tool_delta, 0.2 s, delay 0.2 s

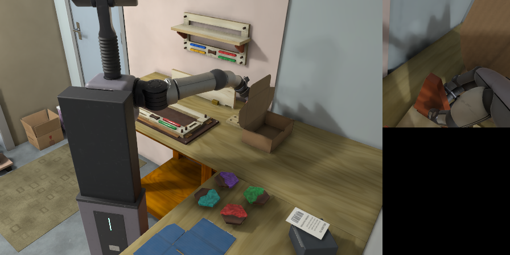R 364 793 1470, 26 91 31, 76 0 -65, 19, tips 13 22 105, 18 54 105, 3 54 105, -10 53 103. Base. Camera 1728, 0 53 85, 100 -1 0

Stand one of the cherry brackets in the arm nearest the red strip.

R500500508500500500481t500504500i500491500m500492500r500491500 B500500500
